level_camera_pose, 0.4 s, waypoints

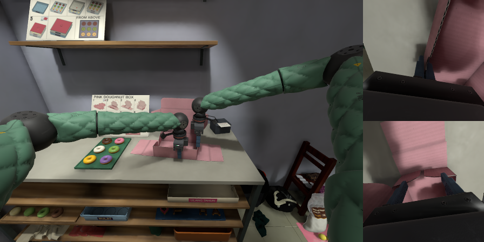R 95 428 659, 0 100 1, -12 1 -99, 86. L -10 487 593, 0 100 0, 12 0 99, 2. Base. Camera 508, 0 42 91, 100 0 0
R524607415500600501488501401086 L497622398500600500512500599002 B500500500

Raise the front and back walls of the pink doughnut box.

R524609414500600500488500401086 L497622398500600500511500599000
